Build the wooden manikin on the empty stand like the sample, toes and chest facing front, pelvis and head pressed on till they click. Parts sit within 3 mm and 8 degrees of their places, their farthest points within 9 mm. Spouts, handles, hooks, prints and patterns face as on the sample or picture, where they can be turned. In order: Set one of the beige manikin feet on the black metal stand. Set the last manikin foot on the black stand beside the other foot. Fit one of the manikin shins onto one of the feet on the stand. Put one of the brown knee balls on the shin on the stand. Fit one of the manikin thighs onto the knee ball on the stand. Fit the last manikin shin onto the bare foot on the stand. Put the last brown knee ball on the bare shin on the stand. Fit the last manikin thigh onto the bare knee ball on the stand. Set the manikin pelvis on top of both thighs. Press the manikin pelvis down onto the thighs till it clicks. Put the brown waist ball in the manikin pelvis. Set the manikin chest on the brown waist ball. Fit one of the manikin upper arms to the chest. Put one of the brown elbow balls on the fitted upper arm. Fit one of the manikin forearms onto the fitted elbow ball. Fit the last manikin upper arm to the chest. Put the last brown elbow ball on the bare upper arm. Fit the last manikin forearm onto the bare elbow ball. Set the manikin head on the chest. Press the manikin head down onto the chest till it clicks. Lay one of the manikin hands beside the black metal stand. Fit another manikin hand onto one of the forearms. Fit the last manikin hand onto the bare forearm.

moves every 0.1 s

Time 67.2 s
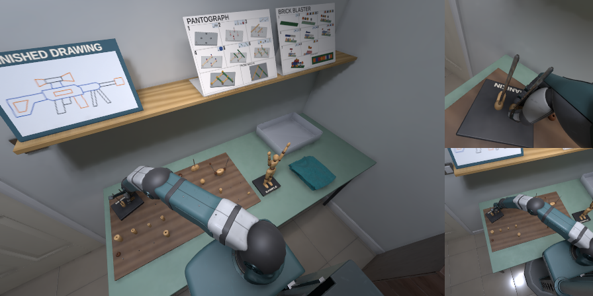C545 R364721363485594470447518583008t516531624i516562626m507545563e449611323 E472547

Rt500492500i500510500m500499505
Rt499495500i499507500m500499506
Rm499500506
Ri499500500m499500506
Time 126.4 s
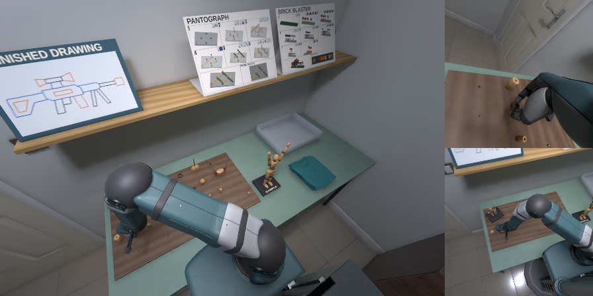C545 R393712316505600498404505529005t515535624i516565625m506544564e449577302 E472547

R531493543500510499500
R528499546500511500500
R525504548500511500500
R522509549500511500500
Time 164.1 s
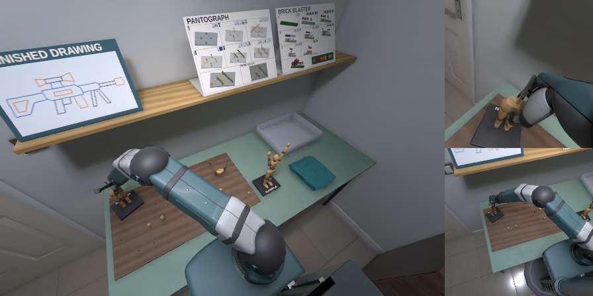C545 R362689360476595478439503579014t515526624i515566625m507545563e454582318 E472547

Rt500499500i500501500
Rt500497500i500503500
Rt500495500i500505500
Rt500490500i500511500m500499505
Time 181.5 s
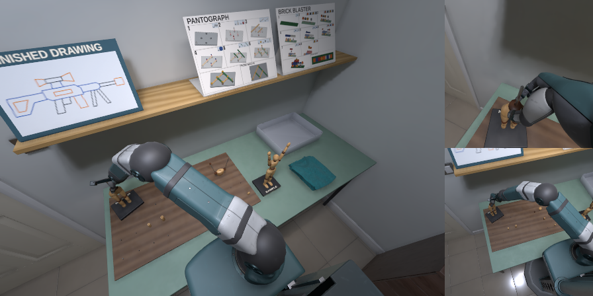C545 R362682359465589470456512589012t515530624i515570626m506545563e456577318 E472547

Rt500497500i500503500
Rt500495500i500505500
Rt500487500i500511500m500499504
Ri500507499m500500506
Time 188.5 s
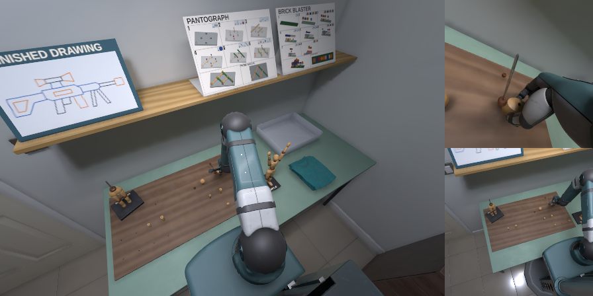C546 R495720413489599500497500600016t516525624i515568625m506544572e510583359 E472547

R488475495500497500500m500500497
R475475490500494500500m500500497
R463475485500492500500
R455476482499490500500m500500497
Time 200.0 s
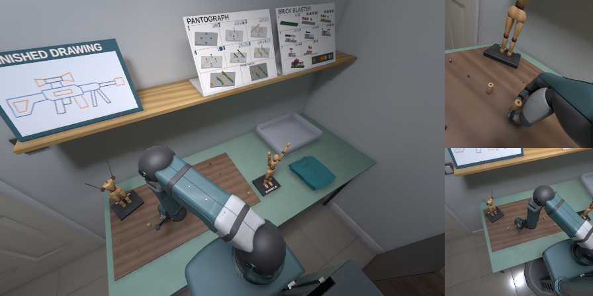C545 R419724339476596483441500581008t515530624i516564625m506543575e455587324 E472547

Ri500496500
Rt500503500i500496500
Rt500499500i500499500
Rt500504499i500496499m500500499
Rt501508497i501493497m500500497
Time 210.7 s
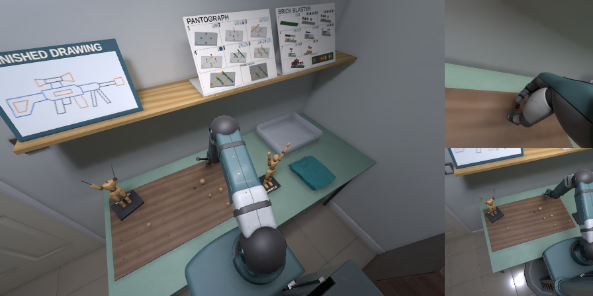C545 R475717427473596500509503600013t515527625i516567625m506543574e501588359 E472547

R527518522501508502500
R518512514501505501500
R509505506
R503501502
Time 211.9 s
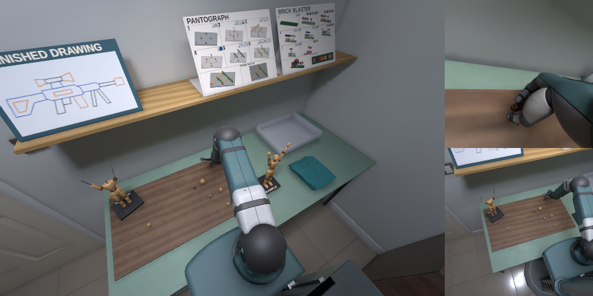C545 R478727434471596501514503599013t515527625i516567625m506543574e503600363 E472547

hold
Ri499501500
hold
Rt500506499i500496500
hold
Rt500505500
Rt500503500i500495500
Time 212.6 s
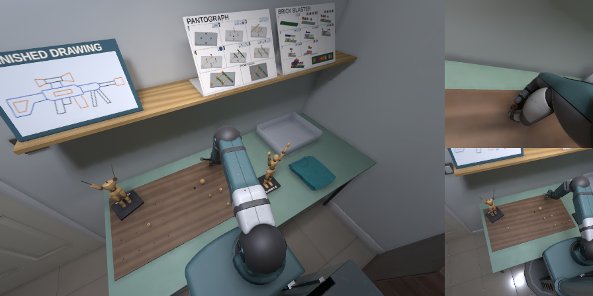C545 R478727435471596502514503599007t515532624i515565625m506543574e503600363 E472547

Rt500503500i500495500
Rt500504500i500494500
R500501499500500500500i501493499
Rt500504500i501492499
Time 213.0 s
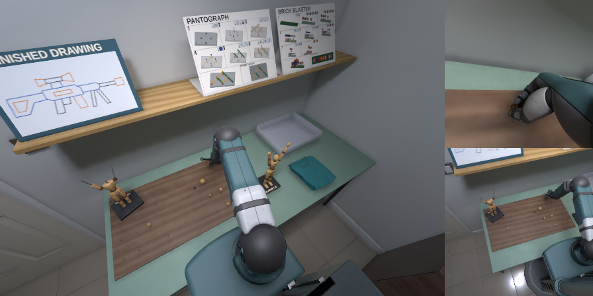C545 R478727435471596502514502599003t515535624i515562626m506543574e503600363 E472547

Rt500502499i501495498
Rt500507498i501492498m500500499
Rt501511496i502489496m500500497
hold
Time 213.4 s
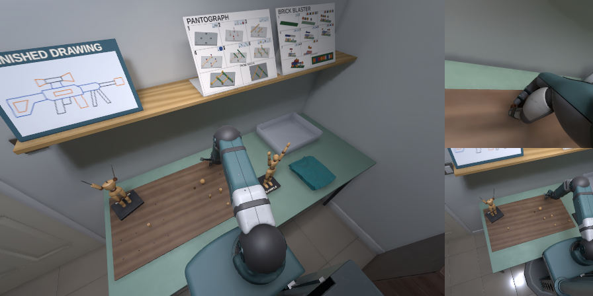C545 R478727434471596502514502599002t515535624i516560626m506543573e503600363 E472547

R499495499t501511496m500500497
R498485499t501510497i501490497m500500497
R491476494500497499500t501506498i501493498m500500497
R480472484500494499500t501505499i500495499m500500497
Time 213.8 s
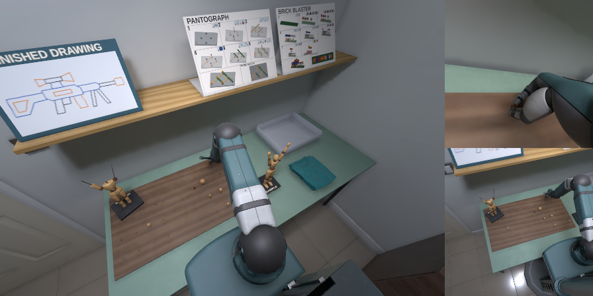C546 R476722433471596501512502599001t515535624i516560626m506544569e502595361 E472547

R470471476500491498500m500500497
R464470472499489497500i501494498m500501498
R462469470499489497500t501507498i501493498
R461469470499488498500t501509498i501492498m500501499
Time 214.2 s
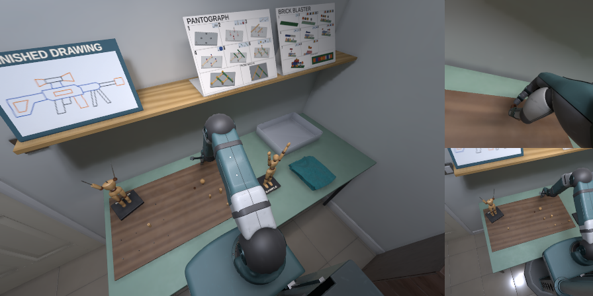C545 R463709422475597497498502600002t515535624i516559626m507544566e496581355 E472547

R461469470499488497500t501510497i501491497m500500498
R460469469499488497500t501510497i501490497
R460469469500488498500t501511496i502488496m500500498
R461469469500488498500i502489496
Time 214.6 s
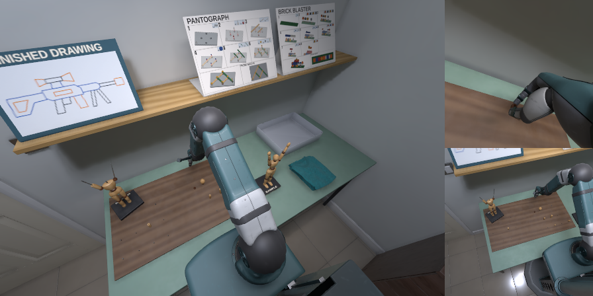C545 R447696409479598493480503598001t515535624i516559626m507545564e489569345 E472547

R461469469499487497500
R460469469499487497500m500500499
R460470469500487498500
R461470469500487498500
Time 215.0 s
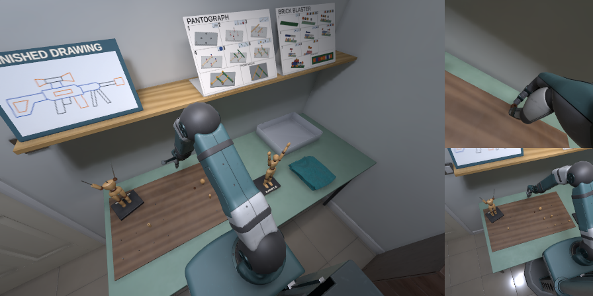C545 R434684398485598490465504593001t515535624i516559626m507545563e485560334 E472547

R461469469500488498500
R461469469500488498500
R460469469500487497500
R460469468500487497500
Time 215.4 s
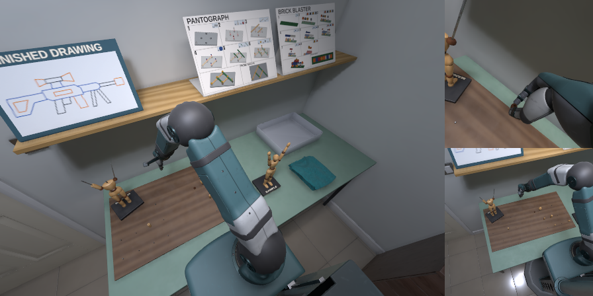C545 R416669384491599488446505584001t515535624i516559626m507545563e482553324 E472547

R461469468500487498500
R461469468501488498500
R461469468501488498500
R461469468501488498500
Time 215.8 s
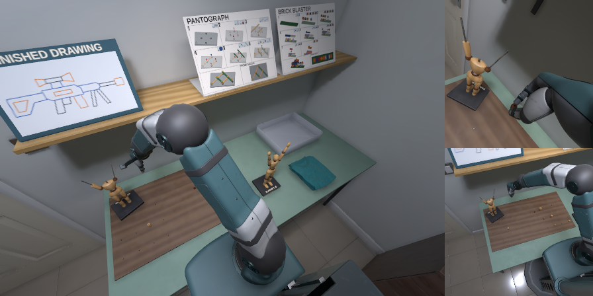C545 R402658372496599488433506574001t515536624i516559626m507545563e479549315 E472547

R461470469501488498500
R460470469501488498500t501509497i501491497
R459472470501489498500t501510497i501490497
R456473472501489498500i501491497
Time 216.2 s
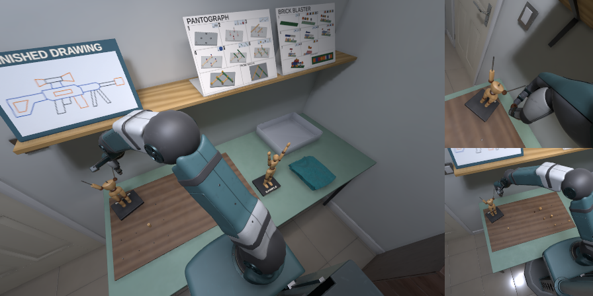C545 R384644358502599490420508560002t515535624i516559626m507545563e475549309 E472547

R454474475501489498500t501509498i501492498
R453476477501490498500t501505499i501495499m500500501
R452479479501491499500m500500502
R451482482501492499500m500500503
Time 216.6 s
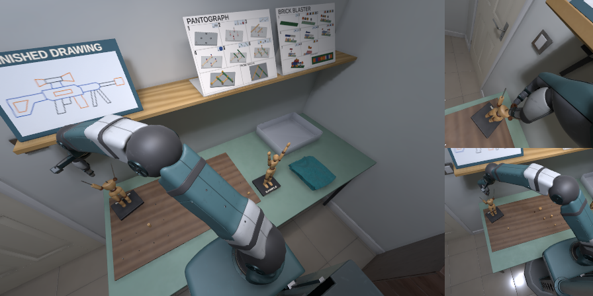C545 R364633349507599492412510547002t516535624i516560626m507545564e466557307 E472547

R455485486501493499500t501506498i501493498
R464489491501495500500
R476493494500497500500t501507498i501492498
R490496497t501508498m500500499
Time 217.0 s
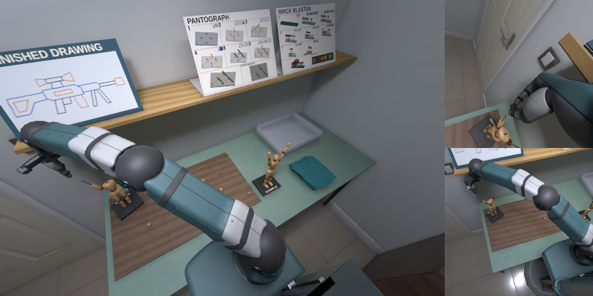C545 R349629344509599493409511540002t516536624i516560626m507545566e455571308 E472547

Rt501505498i501494498
R500499500500500501500m500499500
Rm500499501
R501504501500500501500i500495499
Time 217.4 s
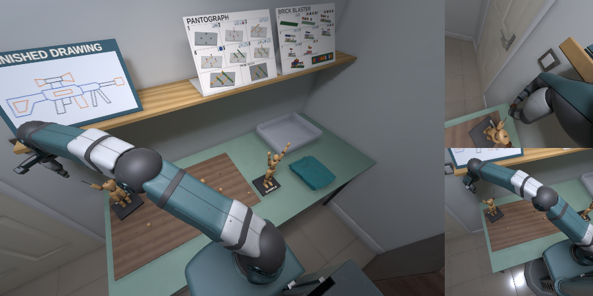C545 R348628344509599493409511540002t516535624i516560626m507544565e454572308 E472547

R503512503500501502500
R505518505
R506522506500501502500
R505521506500501502500
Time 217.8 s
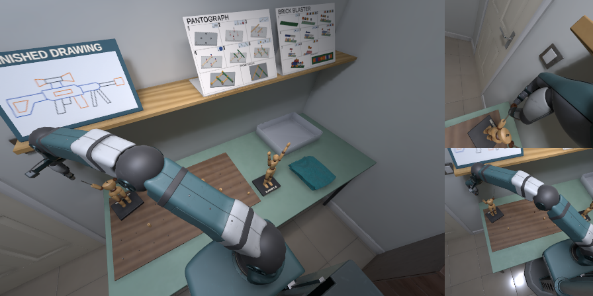C545 R350635346507600494409509541002t516535624i515560626m507544566e456569308 E472547

R505518505500501501500
R504514504500501501500
R503510503
R501505502
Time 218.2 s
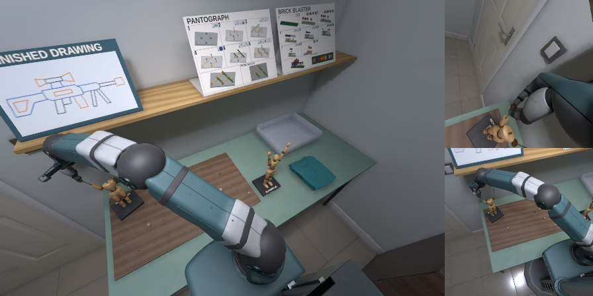C545 R351642347505600494410507543002t516535624i515560626m507544566e456569308 E472547

R501503501
R501503501
R501503501
R501502500500500500500
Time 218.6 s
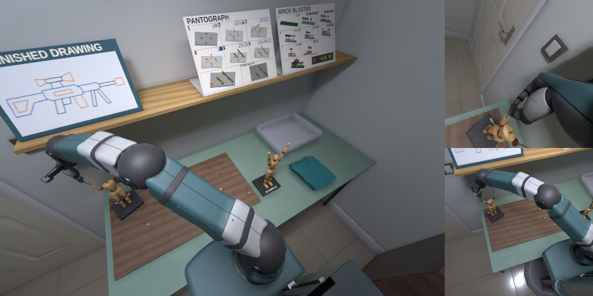C545 R351643348505600494410507543002t516535624i515560626m507544566e456569309 E472547

hold
hold
R501504501500501503500
R503510502501502505500t500505499i501494498m500500501
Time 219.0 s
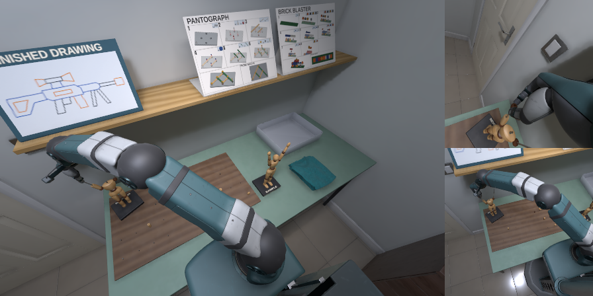C545 R352644348504600494410506543002t516535624i515560626m507544566e457568309 E472547

R505519504501502504500
R506526506500502501500
R505526506
R503519504500501500500
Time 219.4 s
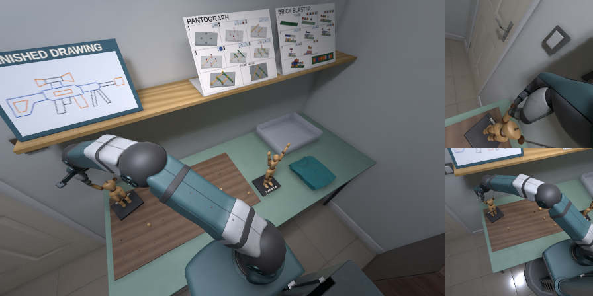C545 R354653350501600494411503546002t516535624i516560626m507544567e457569310 E472547

R502509502
hold
hold
hold
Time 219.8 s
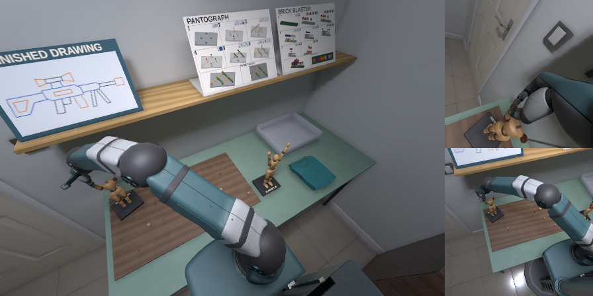C545 R354656350500600495411503546002t516535624i516560626m507544567e456570310 E472547

R500500500t500503499i500497499
Rt500501500i500499500
Rt500498500i500502500
Rt500496500i500504500
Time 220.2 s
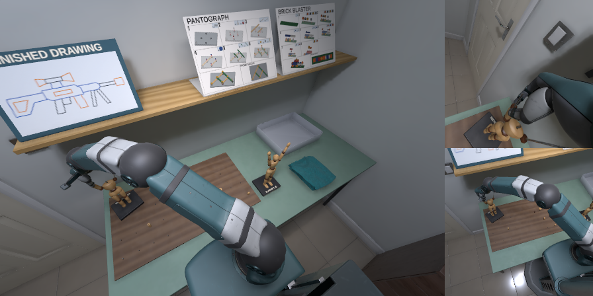C545 R354656350500600495411503546003t516534624i515561626m507544567e456570310 E472547

Rt500492500i500507499m500500502
hold
Rt500496500i500503500m500500502
Rm500500502
Rm499500502
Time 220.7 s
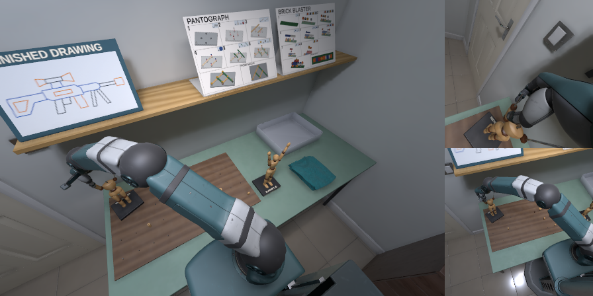C545 R354656350500600495411503546014t516527624i516567626m507544570e456570310 E472547

Rm499500502
Rm500500502
Rt499500500m500500502
R503497504m500500502
R506491510500502500500m500500502
R514486510499504501500m500500502
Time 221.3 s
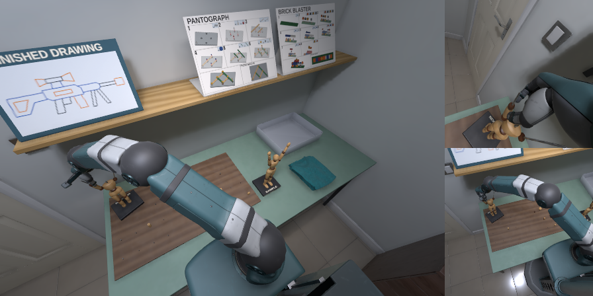C545 R355654352500600495412503547014t515527624i516567626m506543573e457569311 E472547

R524486502498505502500
R531499493497506503500
R534519488497506503500
R533536488497506503500
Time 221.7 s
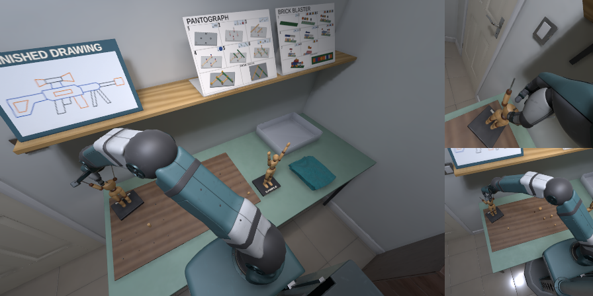C545 R366654350495600492416501554013t515527624i516567626m506543574e464559309 E472547

R531543488497506502500
R529544489497506502500
R528545489497506502500
R527546489497505503500
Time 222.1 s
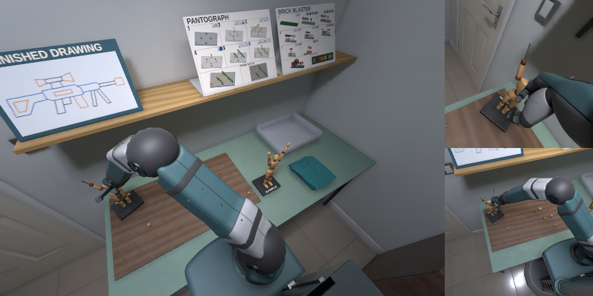C545 R379673345490599488421500562013t515527624i516567626m506543574e464559310 E472547

R527546489497505503500
R527546489497505502500
R527546490497505502500
R527545490497505503500
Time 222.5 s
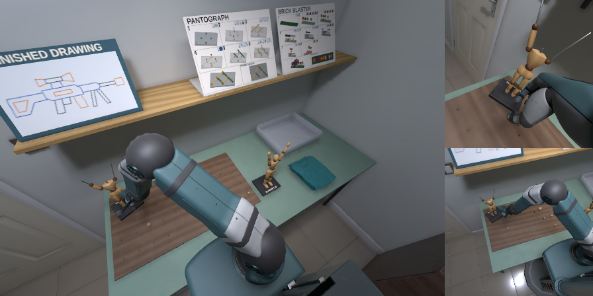C545 R390693341486598485426500567013t515527624i516567626m506543574e460566312 E472547

R527545489497505503500
R527544489497505503500
R526543490497505502500
R523537492498504502500
